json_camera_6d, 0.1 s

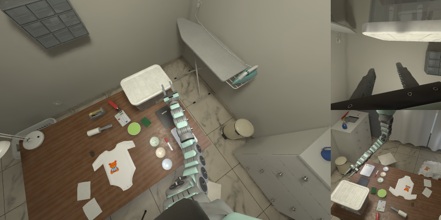R 9 -194 852, -29 -86 42, -92 37 14, 52. Base. Head -31 69. Camera 1833, 0 -36 -93
{"arm": {"position": [0.009, -0.194, 0.852], "rotation": [0.277, 0.341, 0.898, -0.916, 0.375, 0.141], "gripper": 0.052}, "base": [0.000, 0.000, 0.000], "head": [-0.549, 1.200]}

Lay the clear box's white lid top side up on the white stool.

{"arm": {"position": [0.002, -0.159, 0.847], "rotation": [0.516, 0.137, 0.845, -0.785, 0.472, 0.402], "gripper": 0.052}, "base": [0.000, 0.000, 0.000], "head": [-0.549, 1.200]}
